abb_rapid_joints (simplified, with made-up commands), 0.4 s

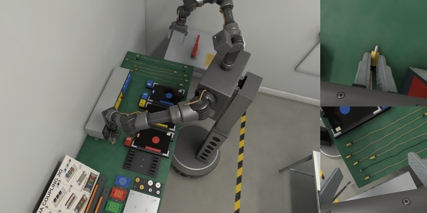R joints 125 52 -119 113 -62 29 -116, 480 -294 363, 0 34 -94, 100 0 0, 110. L joints 75 41 -116 61 -63 -6 41, 525 513 15, -7 25 -97, 96 26 0, 11. Torso joints 836. Base. Camera 10 875 1475, 22 -46 -86, -87 -50 5
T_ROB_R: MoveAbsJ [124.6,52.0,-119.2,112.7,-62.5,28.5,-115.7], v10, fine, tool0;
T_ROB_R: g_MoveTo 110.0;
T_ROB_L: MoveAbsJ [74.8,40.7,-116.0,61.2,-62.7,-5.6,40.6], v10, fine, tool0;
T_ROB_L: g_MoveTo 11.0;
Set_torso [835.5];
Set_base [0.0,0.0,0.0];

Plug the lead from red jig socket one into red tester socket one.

T_ROB_R: MoveAbsJ [124.6,52.1,-119.2,112.9,-62.5,28.5,-115.6], v10, fine, tool0;
T_ROB_L: MoveAbsJ [77.1,42.8,-115.6,65.1,-63.8,-6.0,39.5], v40, fine, tool0;
T_ROB_L: g_MoveTo 0.0;
Set_base [-0.2,0.0,0.0];
